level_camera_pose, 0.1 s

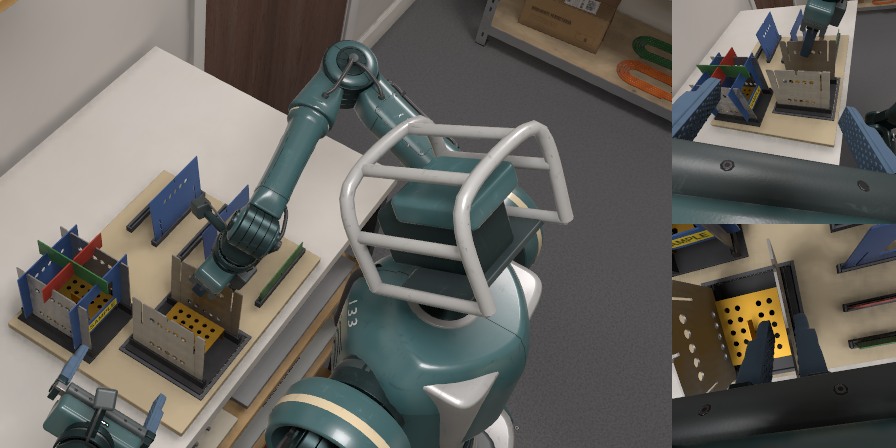R -45 1280 888, -32 93 20, 52 0 86, 20. L -139 1145 630, 15 38 91, 86 41 -31, 110. Base. Camera 1416, 10 78 62, 99 -13 0
R489820472468593520552500586020 L465786407515538591586541469110 B500500500

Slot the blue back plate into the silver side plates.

R489818472468593519552500586020
